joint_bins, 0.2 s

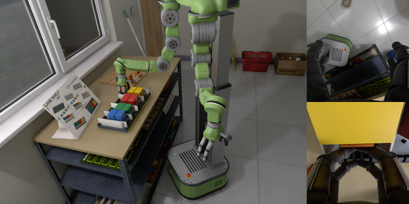R joints 21 -3 18 87 136 123 65, 437 -341 47, 3 -3 -100, 64 77 0, 0, tips 18 -8 144, 18 5 143, -18 6 144, -18 -7 144. L joints 68 -20 50 83 119 149 -114, 212 528 143, 0 0 -100, 97 26 0, 126, tips 18 74 147, 18 -74 147, -18 -74 147, -18 74 147. Torso joints 827. Base. Camera 667 1171 957, -24 -79 -56, -93 35 -10

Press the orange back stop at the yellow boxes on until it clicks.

128 125 135 132 120 141 120 24 128 125 129 128 132 130 128 133 130 128 124 130 128 128 128 128 128 128 128 255 128 128 128 128 128 128 128 128 128 128 128 128 128 128 128 128
